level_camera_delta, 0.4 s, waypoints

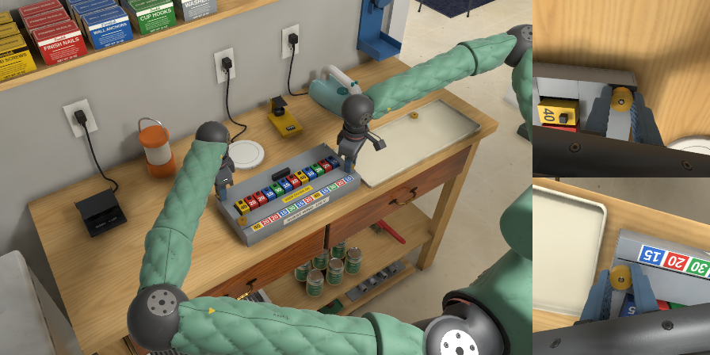R 219 996 1005, 0 100 0, -50 0 -87, 23. L -163 995 906, 0 100 0, -43 0 90, 23. Base. Camera 1066, -2 72 70, 100 3 0

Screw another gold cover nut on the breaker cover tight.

R501499500500604500492 L499501499500604500492 B500500500
